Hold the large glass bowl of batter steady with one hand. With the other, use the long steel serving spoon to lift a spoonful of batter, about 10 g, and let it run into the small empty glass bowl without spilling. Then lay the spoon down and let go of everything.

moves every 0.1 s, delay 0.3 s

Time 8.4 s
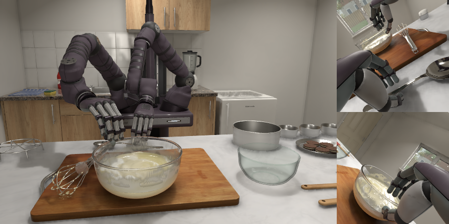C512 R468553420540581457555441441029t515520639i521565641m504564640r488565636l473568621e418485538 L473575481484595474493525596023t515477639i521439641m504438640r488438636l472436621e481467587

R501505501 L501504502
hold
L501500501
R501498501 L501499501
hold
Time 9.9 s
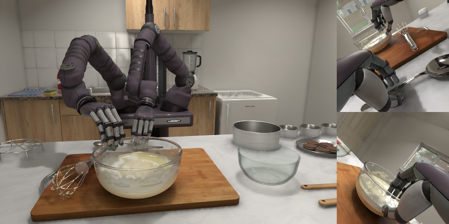C512 R468556420540581457555441441021t515523640i521559641m504560641r488560636l473563621e417487537 L473577481484595474493526596019t515476639i521441641m504441640r487441636l472438621e481468585

R500500501t500505500i500494500m500494500l500495500 Lt500496500i500505500m500505500r500505500l500505500
Rt500505500i500494500m500494500l500494500 L501498500t500496500i500505500m500505500r500505500l500505500
Rt500505499i500494499m500497499l500494500 Lt500499500i500501500m500500499r500506500l500505500
Rt499505500i500499499m500499499l500494499 Lt501488496i499506497m500502498l500504500
Rt499500500i500497499m500497499l500493499 Lt502475491i498512494m500505497r501504498
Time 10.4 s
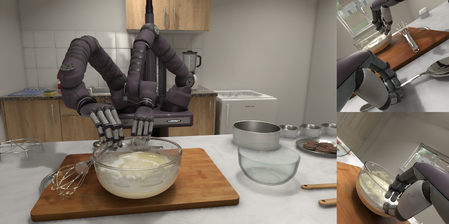C512 R468557420540581457555441441006t516530640i521551641m504552642r487558636l473557621e417487536 L473578479485595473493526596008t515471640i521449641m504448641r487448636l472446621e480469584

R500502502t501511496i499491496m500494497r500498499l500490499 Lt503468487i498516491m500508496r501505497
Rt502522491i498483492m500490495r500496498 Lt502475490i498517491r501505498
Rt504530486i497479489m501487493r501495498 Lt502477491i498520490m501507497r500503498l500502500
Rt503528488 Li499521490m501508497r501504498
Li502521490
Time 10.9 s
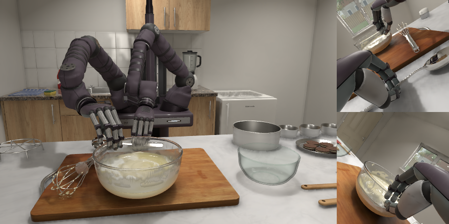C512 R468557419540581457555441441000t515535639i522549641m504551642r487558636l472547621e417488536 L473577479485595473493526596000t516462637i520449640m504451639r488454635l472451621e481469584

Ri502479489 Lr501503499
Rt506527488i503478489
Lt498477491r500501500
Ri496480489 L500497501
L501488501
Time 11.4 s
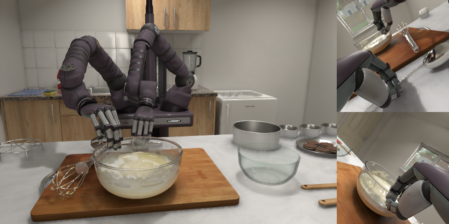C512 R468557419540581457555441441000t515537638i521549641m505550641r488557636l472545621e418488536 L473577479485595473493526596000t519462637i521450641m504453639r488456634l472453621e481469584

L502477500t496477490r500502499
L507466497498499500500
L514462493496499498500
R500498500 L527462487493498496500t495478490
R501496500500501501500t505526489i499479489m500487493 L538464481490498494500
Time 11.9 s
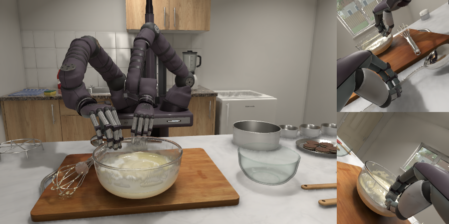C512 R468557420540581457555441441000t514537638i519549641m505550642r488557636l472545621e418488536 L474573479485595473493526596000t519462638i522451641m504453639r488456635l472453621e480468586

R502493498501500502500 L547467476488497493500
R504489497502500502500 L550469474487497492500
R508484496503500503500i494482490r500496498 L551469474486496491500
R509481494504500503500 L552469475486496491500t494478491m500507496
R511479492504500504500 L551470475486496491500
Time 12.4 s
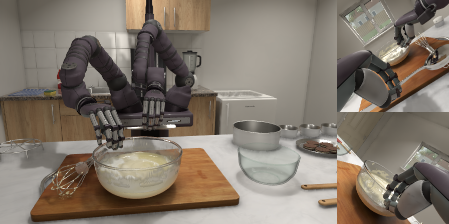C512 R468557419539582458556443440000t518536639i526548641m504549641r488557636l472545621e418487536 L487558470493592461493538592000t519462637i522451641m504453639r488456635l472453621e483464590

R512479490505500505500t499530488i491483491m500490495r500497499 L552470475486496491500
R513478489505500505500 L551471474485496491500
R513480489505501505500 L552471474485496491500
R513482488504501504500i491481490m501490494r500496498 L551471474485496490500
R513484489504501504500 L551471475485496490500
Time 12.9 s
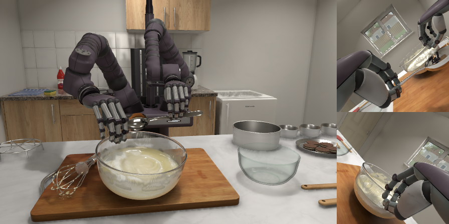C512 R471550416534587464560451436000t519535639i527547641m503549641r488557636l472545621e428486536 L510544458508582444494557582000t518463638i522451641m504453639r488456635l472453621e488464585

R512485490503500503500 L551471475485496490500t493477490m501507495
R510486492502500503500 L552472474485496491500
R508490494501500502500t500529488i493480488r501494498 L551473473485497491500
R505493496 L550474471484496491500e512524467
R504495498 L543477464484496490500e509534461
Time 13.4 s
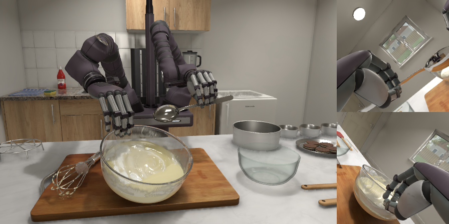C512 R476544411527592471562460433000t518535639i525548642m503549642r487557636l472545621e439492533 L533531445523566428500574567000t517463638i522451641m504453639r488455635l472453621e493467577

R502497499t502528488m502488493 L533482456485496490500e506544457
L511493448487497492500t493478491
L490503446490498494500
L470512448494499497500
L459517453
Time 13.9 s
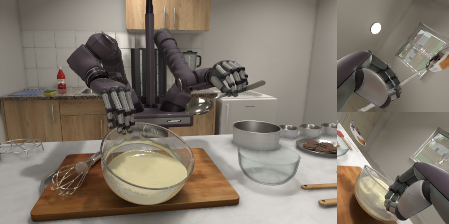C512 R477542410526593473563463432000t516535638i520549642m504549642r488556636l472545621e442497531 L553520429535544418508586550000t517463638i522451640m505453639r488455635l472453621e498477562

L453519458
L454519462499500500500
L461516469t494476490i497517490r501505498
L470512478
L483506488
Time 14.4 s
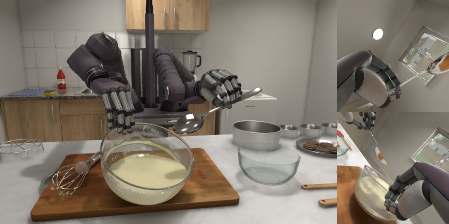C512 R477542410526593473563462432000t516535638i520549642m505549642r488556636l472545621e442496531 L540526407539537415511589544000t515464638i522453640m505453638r487454636l472453621e498498549

Li500518490
hold
hold
Lt499474489i495511494r502507497
Lt501472489i495508496m500506497r502508496l500502499
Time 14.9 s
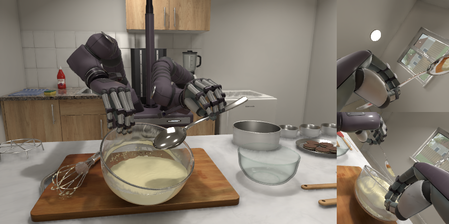C512 R477542410526593473563462432000t516536638i520549642m505549642r488556636l472545621e442496531 L530530399539536415512589543000t513465638i523454640m505453638r487454636l472453621e501509544

hold
Rt502527489r500494497 Lt503473489i497511494r501507496
hold
L501498503
Lt504473489i498513493
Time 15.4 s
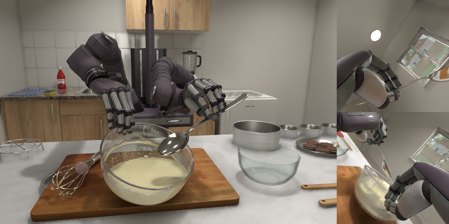C512 R477542410526593473563462432000t516536638i520549642m505549642r488556636l472545621e442496531 L530530399539536415511589544000t510466639i522455639m505454638r487453636l472454620e501510544

hold
hold
Lt505473489
hold
hold
